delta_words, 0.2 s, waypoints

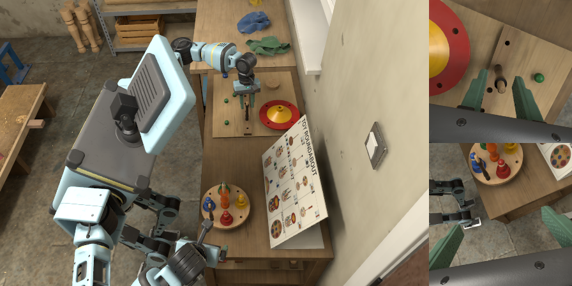R -87 935 362, 12 84 53, 97 1 -23, 110. L 80 1069 1059, 2 98 -21, -99 -1 -13, 36. Base. Camera 1190, -5 78 62, 100 6 0

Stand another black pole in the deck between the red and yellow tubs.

L right 0 tipaway 0 close 36 B500500500
